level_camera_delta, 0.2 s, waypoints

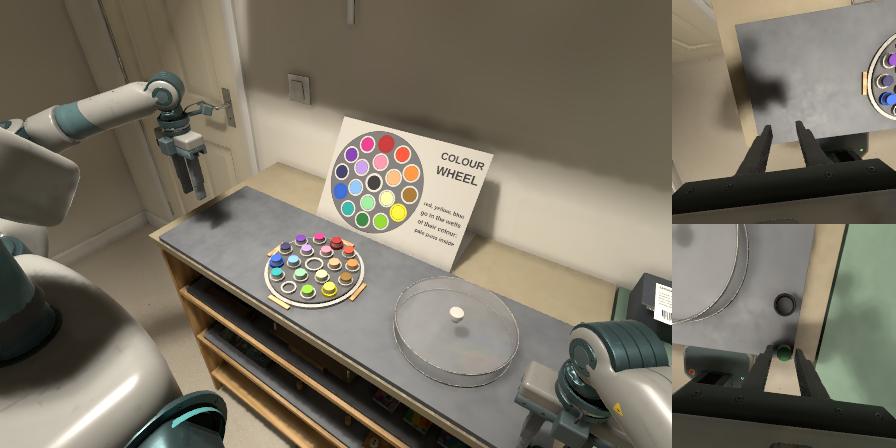R 303 626 240, 0 100 0, 81 0 -59, 40. L -376 517 826, 0 100 0, 81 0 -58, 44. Base. Camera 664, -1 61 80, 100 1 0

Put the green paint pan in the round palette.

R500500500500500500460 L500500500500500500500 B500500500
